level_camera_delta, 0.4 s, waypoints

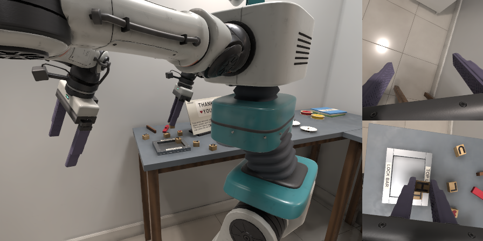R -45 263 853, -34 94 -4, -27 -5 96, 27. L -321 216 487, -46 88 9, -65 -41 64, 115. Base. Camera 1174, 0 29 96, 100 1 0

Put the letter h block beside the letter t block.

R501539496495496495494 L500500500
